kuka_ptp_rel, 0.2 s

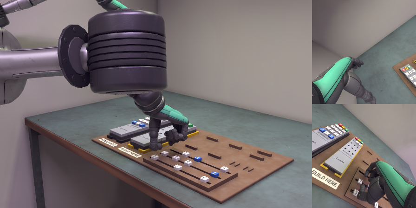R joints 119 64 -120 118 54 -56 71, 538 -227 36, 0 1 -100, 100 -4 0, 13, tips 18 27 107, 17 67 108, 6 43 74, -10 40 66, -21 39 59. L joints 116 24 -80 61 71 -80 37, 701 126 280, 0 0 -100, -100 0 0, 96, tips 15 12 123, 21 -106 124, 4 -106 125, -13 -107 122, -28 -104 102. Torso joints 181. Base. Camera -55 -800 378, 67 69 -26, 71 -70 -1

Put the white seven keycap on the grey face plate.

R: PTP_REL {A1 -1.80, A2 -1.33, A3 -0.06, A4 -0.57, A5 -2.08, A6 0.31, A7 2.49}
R: GRIP(8.3)
R: SET_thumb({thumb_x 0.0, thumb_y 3.7, thumb_z 0.8})
R: SET_index({index_x 0.4, index_y -4.7, index_z -0.7})
L: PTP_REL {A1 -0.04, A2 -0.04, A3 0.00, A4 -0.16, A5 0.02, A6 0.06, A7 -0.10}
